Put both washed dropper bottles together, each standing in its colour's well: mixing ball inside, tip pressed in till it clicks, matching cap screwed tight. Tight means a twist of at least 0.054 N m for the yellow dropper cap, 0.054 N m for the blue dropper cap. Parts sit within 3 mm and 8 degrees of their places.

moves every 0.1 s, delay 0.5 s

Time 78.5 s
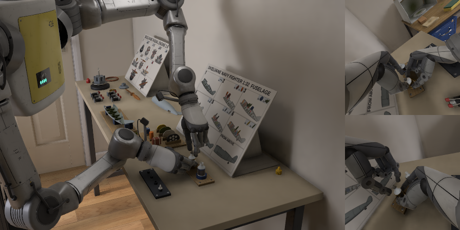C522 R511646505569550553561500421010t515531634i518566636m507549567r489547560e412633429 L512636507500600500461500592017t515471634i516422635m507453578r489457569e493527594

hold
hold
Rt505522493 L500493499500497500500
L500483499500493500500
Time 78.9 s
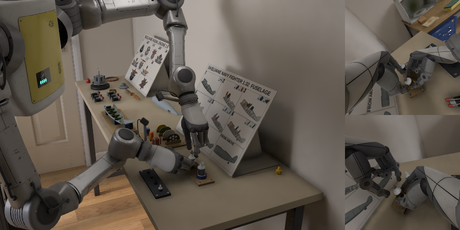C522 R511646505569550553561500421010t515531634i518566636m507549567r489547560e412633429 L512636507500600500461500592022t514476634i516422636m507453580r489457571e493527594

Rt506522493 L502478496500485499500
Rt506522493 L507481491500476499500e505483487
Rt506522493 L514486486500471500500e510488477
Rt506522493 L521491480501469500500e513501475
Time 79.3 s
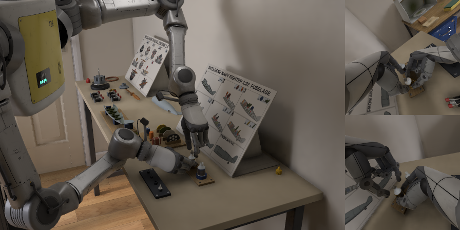C522 R511646505569550553561500421010t515531634i518566636m507549567r489547560e412633429 L512636507500600500461500592022t514476634i516422636m507453580r489457571e493527594

Rt506522493 L527496477501468500500e515508470
Rt506522493i502479492 L532499475501468499500e518506458
Rt506522493 L539501473500469499500e517505453
Rt506522493 L545503472500469499500e516508447
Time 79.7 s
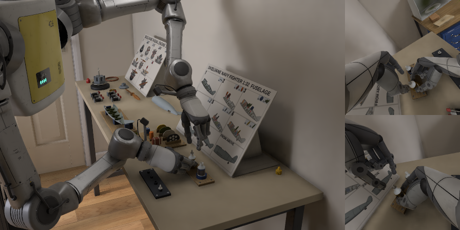C522 R511646505569550553561500421010t515532634i518566636m507549567r489547560e412633429 L513629506500600500447501585022t514476634i516422636m507453580r489457571e493520592

Rt506522493 L549506473501468499500e514513444
Rt506522493 L552507474501468498500e511515444
Rt506522493 L553510477501469498500e507519445
Rt506522493e501500500 L554509481501469498500e504524445
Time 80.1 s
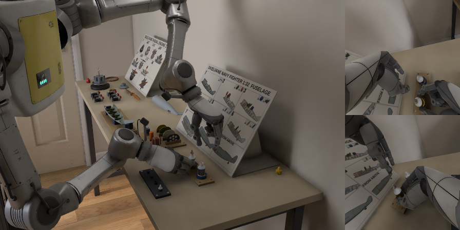C522 R511646505569550553561500421010t515532634i518566636m507549567r489547560e412633429 L525627497499600500412499548022t514476634i516422636m507453580r489457571e499521579

Rt506522493 L553509486500468498500e501529447
Rt506522493 L550510491500468498500e497533447
Rt506522493 L544511497500468498500
Rt506522493 L537509503501469498500
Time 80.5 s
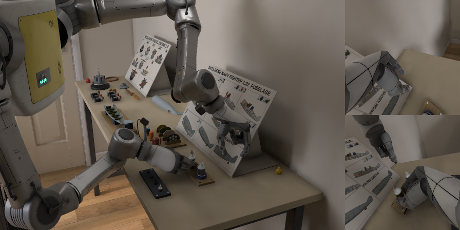C522 R511646505569550553561500421010t515531634i517565635m507549567r489547560e412633429 L545629486499600500400499505022t514476634i516422636m507453580r489457571e505525558

Rt506522493 L527508512501471498500
R500501499t506522493 L515508520500474499500
Rt506522493 L508507524500481499500
Rt506522493 L503506523
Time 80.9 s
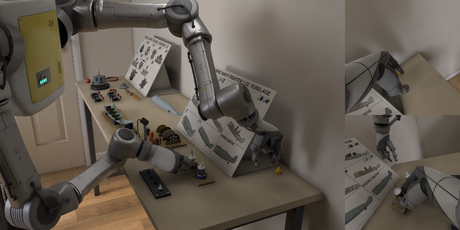C522 R511646505569550553561500421010t515531634i517565635m507549567r489547560e412633429 L567634480498600500408499460022t514476634i516422636m507453580r489457571e505536536

R500502500t506522493 L500504517
Rt506522493
Rt506522493
Rt506522493 L499499500
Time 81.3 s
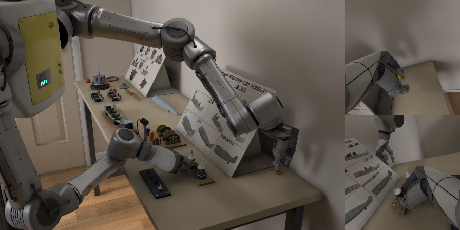C522 R511646505568550553561500421010t515531634i517565635m507549567r489547560e412634429 L579638484498600500433499426022t514476634i516422636m507453580r489457571e501550521

Rt506522493
Rt506522493
Rt506522493
hold
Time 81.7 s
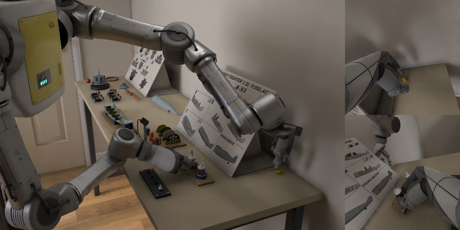C522 R511646505569550553561500421010t515531634i517566635m507549567r489547560e412634429 L580640491499600500438499421022t514476634i516422636m507453580r489457571e501552524

hold
hold
hold
L499499501
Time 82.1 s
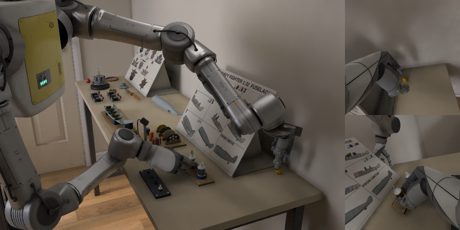C522 R511646505569550553561500421010t515531634i517565635m507549567r489547560e412634429 L581640491499600500438500421022t514476634i516422636m507453580r489457571e501552524

hold
hold
L498499501
hold
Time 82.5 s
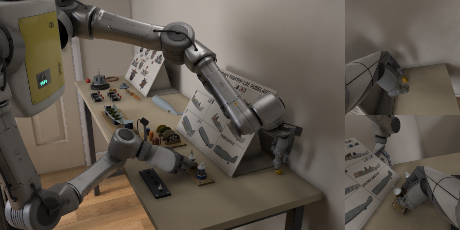C522 R511646505569550553561500421010t515531634i517565635m507549567r489547560e412634429 L581640491499600500438500421022t514476634i516422636m507453580r489457571e501552524

L499500501
L499505505e499506496
L499511509500500499500e498508499
L500515511e498511500
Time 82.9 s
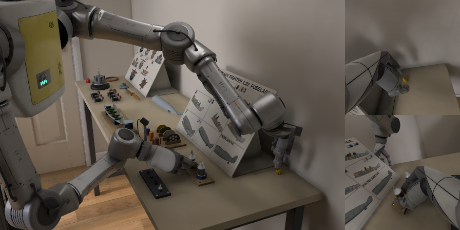C522 R511646505569550553561500421010t515531634i517565635m507549567r489547560e412634429 L581640491499600500438500421022t514476634i516422636m507453580r489457571e501552524

L499517511
L499514510
L500509509500499499500
L499505505
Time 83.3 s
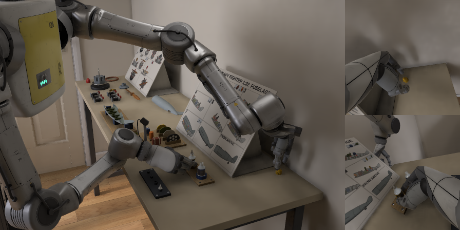C522 R511646505569550553561500421010t515531634i517565635m507549567r489547560e412633429 L581641492499600500438500421022t514476634i516422636m507453580r489457571e501552524

hold
hold
Lt501498500i500503500
Lt501495500i500507500
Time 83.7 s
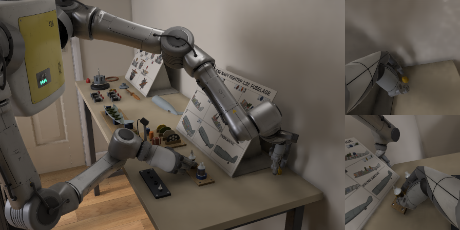C522 R511646505569550553561500421010t515531634i517565635m507549567r489547560e412633429 L581648496500600500438500421022t514476634i516422636m507453580r489457571e501556525

Lt501495500
Lt501495500i500507499
Lt501496500i500507499
Lt500496500i500506500
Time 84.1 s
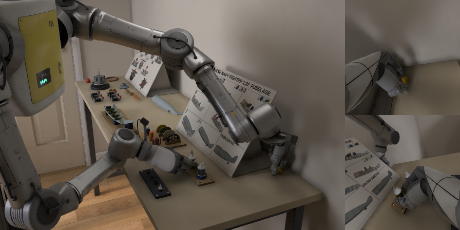C522 R511646505569550553561500421010t515531634i517565635m507549567r489547560e412633429 L581649498501600500439500421022t514476634i516422636m507453580r489457571e500557526

Lt500496500
Lt501496500i501504500
Lt501496500i501506500
Lt500499499i500503499
